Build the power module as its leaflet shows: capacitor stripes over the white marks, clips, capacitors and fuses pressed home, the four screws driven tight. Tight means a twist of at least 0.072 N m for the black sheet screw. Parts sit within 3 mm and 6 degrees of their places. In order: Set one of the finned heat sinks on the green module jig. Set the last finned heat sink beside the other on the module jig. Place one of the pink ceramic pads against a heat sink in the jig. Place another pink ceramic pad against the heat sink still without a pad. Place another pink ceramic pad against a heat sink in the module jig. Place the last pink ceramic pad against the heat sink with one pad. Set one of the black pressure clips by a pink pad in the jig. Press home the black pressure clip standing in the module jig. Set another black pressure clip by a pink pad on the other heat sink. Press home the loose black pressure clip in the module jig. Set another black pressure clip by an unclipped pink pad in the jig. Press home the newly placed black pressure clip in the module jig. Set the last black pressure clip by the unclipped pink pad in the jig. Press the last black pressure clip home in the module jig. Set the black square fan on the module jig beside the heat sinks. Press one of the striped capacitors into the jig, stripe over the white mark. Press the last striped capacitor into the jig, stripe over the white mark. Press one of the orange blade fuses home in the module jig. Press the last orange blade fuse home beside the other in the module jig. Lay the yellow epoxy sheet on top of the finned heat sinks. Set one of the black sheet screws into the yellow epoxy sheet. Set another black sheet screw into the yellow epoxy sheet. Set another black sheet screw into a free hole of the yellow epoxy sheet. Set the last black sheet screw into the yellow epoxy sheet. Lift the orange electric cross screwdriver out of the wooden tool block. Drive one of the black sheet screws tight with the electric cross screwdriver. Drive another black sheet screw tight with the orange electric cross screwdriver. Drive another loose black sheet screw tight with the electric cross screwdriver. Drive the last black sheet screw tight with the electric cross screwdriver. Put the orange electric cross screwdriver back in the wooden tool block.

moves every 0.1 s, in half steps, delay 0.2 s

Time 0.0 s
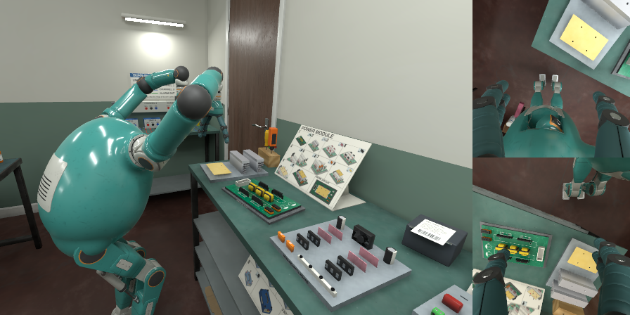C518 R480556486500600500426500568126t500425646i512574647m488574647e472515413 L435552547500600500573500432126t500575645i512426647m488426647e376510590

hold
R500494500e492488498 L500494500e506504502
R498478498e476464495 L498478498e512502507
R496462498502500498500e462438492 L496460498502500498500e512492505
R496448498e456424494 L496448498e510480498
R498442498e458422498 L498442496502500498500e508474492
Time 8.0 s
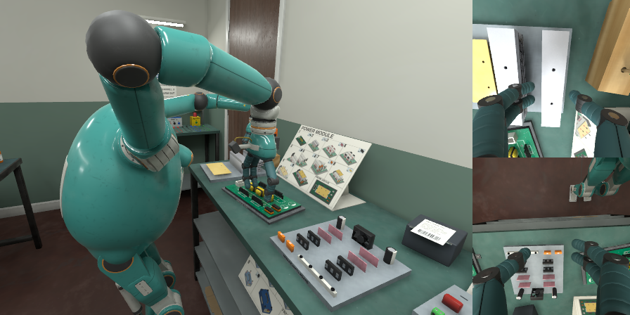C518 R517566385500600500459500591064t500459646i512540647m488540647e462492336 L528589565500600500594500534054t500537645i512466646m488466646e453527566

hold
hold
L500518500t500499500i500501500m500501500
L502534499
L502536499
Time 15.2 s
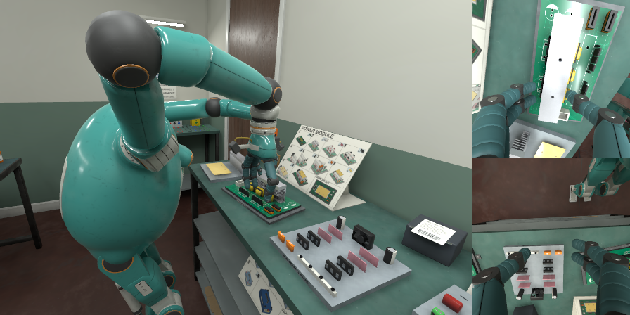C518 R516566385500600500459500591064t500459646i512540647m488540647e462492336 L533589483502600502427503432046t500531645i512469647m488469647e476531532

L477500570499426502500
L477498568500428500500
L477500568500428500500
L477500568499426502500
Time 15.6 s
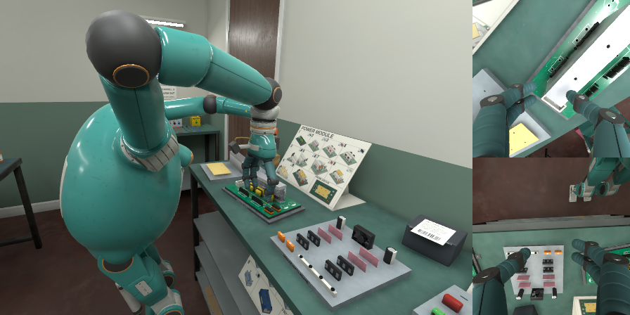C518 R516566385500600500459500591064t500459646i512540647m488540647e462492336 L528588498501600502473502404046t500532645i512469647m488469647e470529545

L477498568499426502500
L477498568500428500500
L477500570500428500500
L477500570500426500500
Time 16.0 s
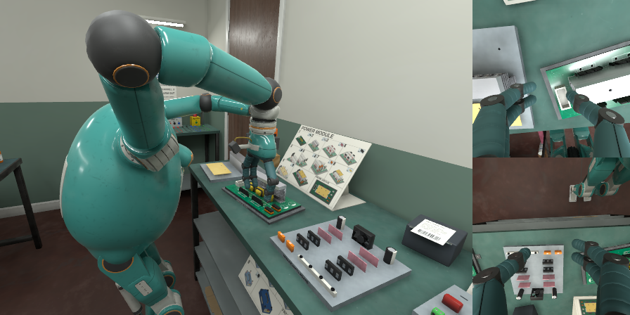C518 R516566385500600500459500591064t500459646i512540647m488540647e462492336 L523588513500600501529501404046t500532645i512469647m488469647e462528556

L477498570500426500500e457488537
L477498570500428500500e458486535
L477498570500428500500
L475502570500428500500
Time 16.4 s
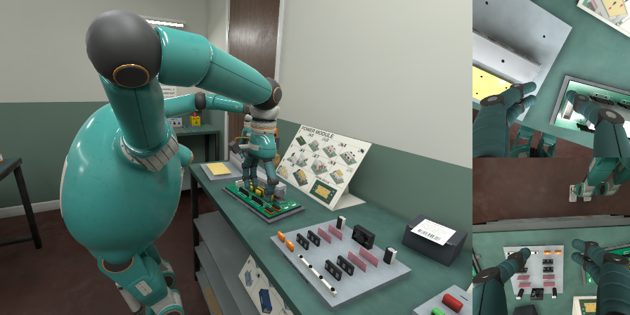C518 R516566385500600500459500591064t500459646i512540647m488540647e462492335 L518588528500600500575501434046t500532645i512469647m488469647e453526565

L477496570501428498500
L477500570502426501500
L477500568500428500500
L480498559500438500500
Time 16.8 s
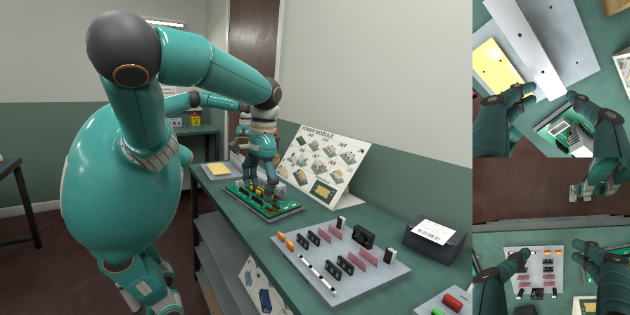C518 R516566385500600500459500591064t500459646i512540647m488540647e462492336 L513588544500600500599500484046t500532645i512469647m488469647e443525573

L484498545500452500500
L491500524500474500500
hold
L500500500502500501500
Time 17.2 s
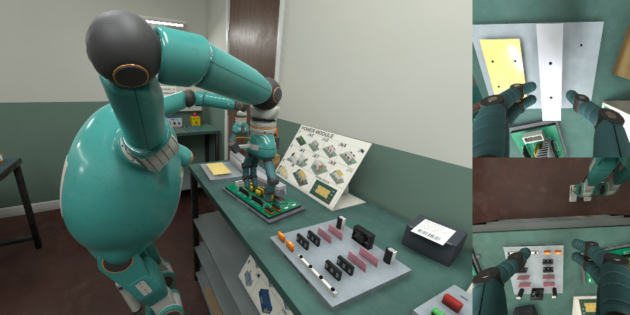C518 R516566385500600500459500591064t500459646i512540647m488540647e462492336 L509588557500600499595500531046t500532645i512469647m488469647e436524577

hold
L500502500t500504500i500496500m500496500
L500516500
L499528502
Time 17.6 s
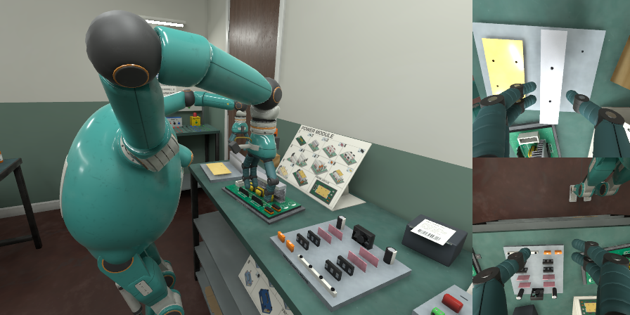C518 R516566385500600500459500591064t500459646i512540647m488540647e462492336 L508588558500600500594500534046t500532645i512469647m488469647e436524577

L499532502
L500528500
L500522500
L500516500
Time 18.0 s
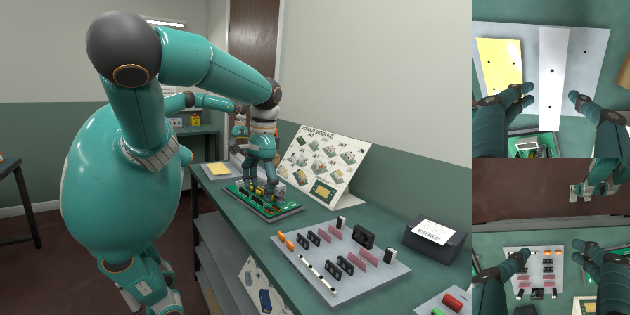C518 R516566385500600500459500591064t500459646i512540647m488540647e462492336 L508593558500600500594500534053t500536645i512465647m488465647e436526577

L500508500
hold
L500500500
hold
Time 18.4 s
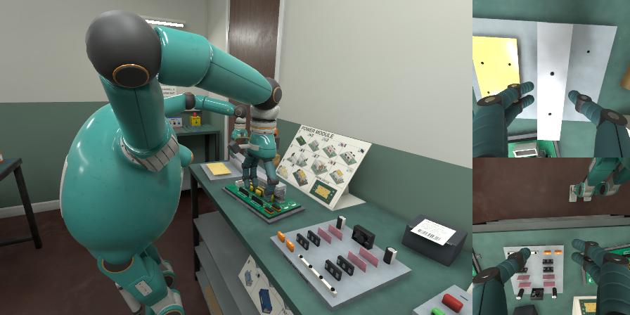C518 R516566385500600500459500591064t500459646i512540647m488540647e462492336 L508597558500600500594500534054t500536645i512465647m488465647e436528578

Lt500496500i500504500m500504500
Lt500488500i500512500m500512500
Li500512500m500512500
Lt500497499i500503499m500503499
Lt500488496i500509497m500510497
Lt500476491i500518494m500518494
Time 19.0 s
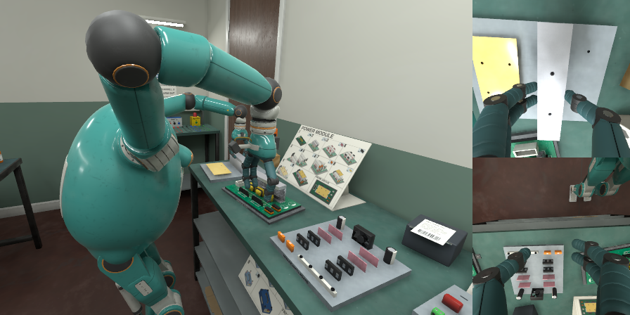C518 R516566385500600500459500591064t500459646i512540647m488540647e462492336 L508597558500600500594500534039t500529646i512472647m488472647e436528578

L500496500t500470487i500523492m500523492
L500478500t500471488
L500454500t500471488i500524492m500524492e497474497
L502424499e495460494
L501408496
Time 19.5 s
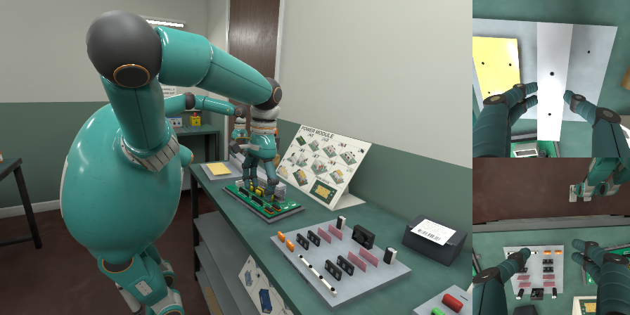C518 R517566385500600500459500591064t500459646i512540647m488540647e462492336 L508596558500600500594500534036t500526644i512473646m488473646e436528578

L503414482
L507430464500498500500
L510454438499496502500
L515472415499494502500
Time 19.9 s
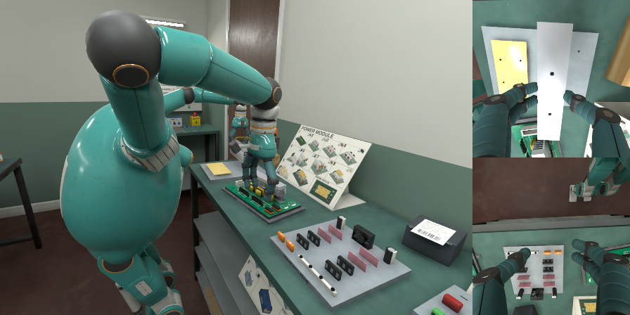C518 R516566385500600500459500591064t500459646i512540647m488540647e462492336 L508578557501600500594499534036t500526644i512474646m488474646e435520576

L520484393500492500500
L521488381500490500500
L521490377498490499500e557484450
L521490375498490499500e559484443
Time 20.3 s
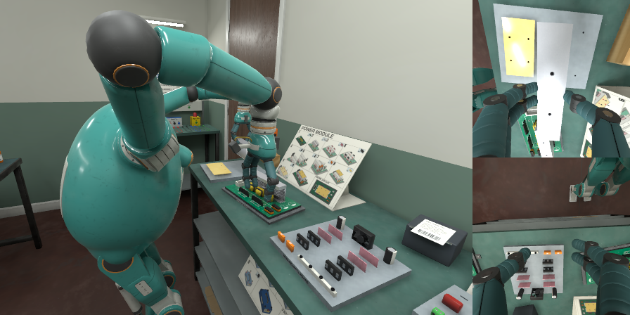C518 R517566385500600500459500591064t500459646i512540647m488540647e462492336 L511572539500600500592500538036t500526644i512474646m488474646e443516571

L521490377500490500500e561488435
L521492375500492500500e559490428
L521490375498492499500e557490421
L521490377498490499500e553490416
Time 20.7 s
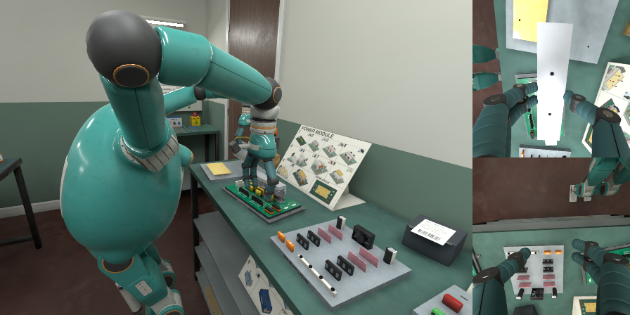C518 R516566385500600500459500591064t500459646i512540647m488540647e462492336 L516571512500600500589500545036t500526644i512474646m488474646e457514558

L518492384498490499500e546494416
L517492394498492499500e538494417
L513502414500494500500
L509516436500496500500
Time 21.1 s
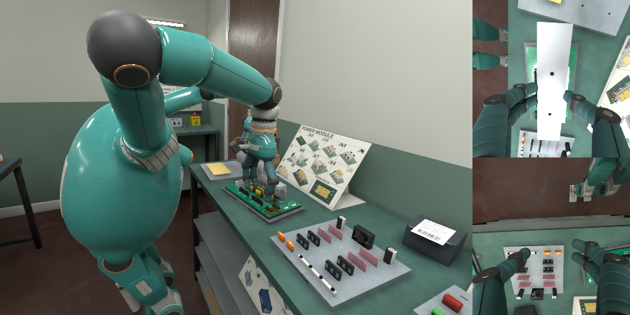C518 R517566385500600500459500591064t500459646i512540647m488540647e462492336 L520569485500600499586501552036t500526644i512474646m488474646e469512539

L506540460
L503556482
L500558494
L499546498
